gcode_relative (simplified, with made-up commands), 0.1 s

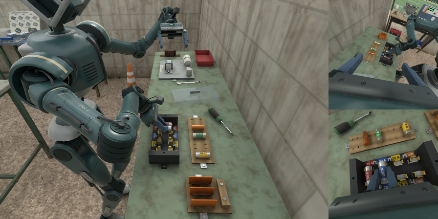R 408 -102 67, 58 0 -81, -1 -100 0, 20. L 453 193 330, 12 -86 -50, -99 -15 3, 110. Camera 437 -706 623, -3 80 -61, 100 3 -2

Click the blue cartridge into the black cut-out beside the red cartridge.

T1 G91 G1 X0.4 Y0.1 Z-2.6 A0.0 B0.0 C0.0 S0.8
